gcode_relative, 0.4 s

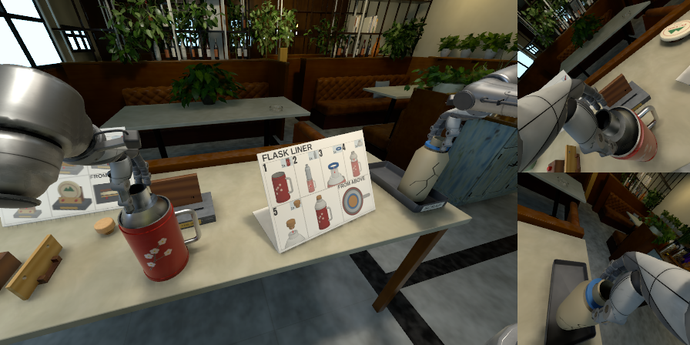R 577 -780 236, 0 0 -100, 82 -58 0, 58, tips 13 14 134, 26 88 135, 7 89 135, -11 45 62. L 525 147 252, 0 0 -100, -100 2 0, 73, tips 11 -6 134, 26 -95 136, 6 -96 135, -11 -44 71. Base. Camera 141 -25 520, 81 -21 -55, -25 -97 0

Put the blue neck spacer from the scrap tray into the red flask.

T1 G91 G1 X0.0 Y1.8 Z38.5 A0.0 B0.0 C0.0 S43.3
T1 M100 (ring) 0.0 2.2 -1.2
T2 G91 G1 X0.1 Y0.3 Z2.6 A0.0 B0.0 C0.0 S73.5
